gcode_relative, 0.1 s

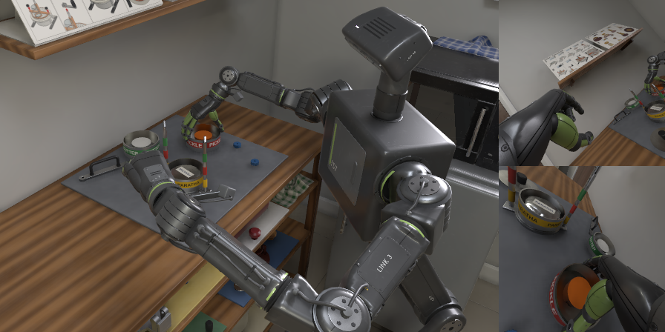R 317 -627 53, 1 0 -100, 97 23 1, 96, tips 15 -23 118, 21 112 122, 4 110 124, -13 106 121, -27 98 106. L 542 11 343, 18 -68 -71, -19 68 -71, 23, tips 15 -20 125, 15 -74 125, 6 -43 74, -9 -40 66, -21 -39 60. Base. Camera 571 843 933, -23 -80 -56, -97 25 5

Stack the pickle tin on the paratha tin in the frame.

T1 G91 G1 X0.0 Y0.0 Z0.0 A0.0 B0.0 C0.0 S95.9
T1 M100 (thumb) 0.2 5.9 2.4
T1 M100 (index) 0.0 -2.8 0.4
T1 M100 (middle) -0.1 -1.1 0.2
T1 M100 (ring) -0.2 1.6 -1.2
